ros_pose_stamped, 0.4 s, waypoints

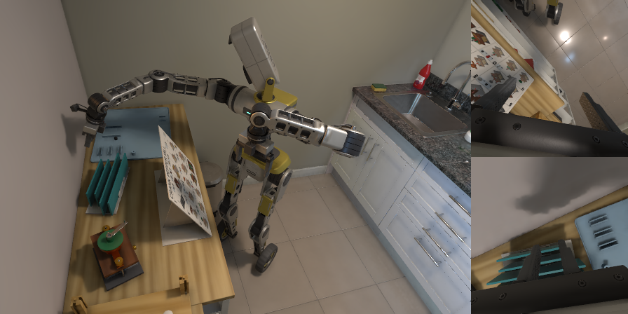R 598 -500 213, 25 -30 -92, -76 -65 0, 31. L 365 171 343, 0 0 -100, 0 100 0, 110. Base. Camera 1046 551 1047, -63 -42 -66, -61 79 8
right_pose: {position: {x: 0.5980, y: -0.4998, z: 0.2135}, orientation: {x: 0.892, y: -0.407, z: 0.179, w: 0.084}}
right_gripper: {position: 0.0306}
left_pose: {position: {x: 0.3653, y: 0.1713, z: 0.3428}, orientation: {x: 0.000, y: 1.000, z: 0.000, w: 0.001}}
left_gripper: {position: 0.1100}
base: {forward: 0.0000, left: 0.0000, turn_left: 0.000}

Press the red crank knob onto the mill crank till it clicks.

right_pose: {position: {x: 0.5326, y: -0.5886, z: 0.1790}, orientation: {x: 0.859, y: -0.446, z: 0.222, w: 0.116}}
right_gripper: {position: 0.0336}
left_pose: {position: {x: 0.3652, y: 0.1712, z: 0.3429}, orientation: {x: 0.000, y: 1.000, z: 0.000, w: 0.001}}
base: {forward: 0.0000, left: 0.0001, turn_left: 0.000}
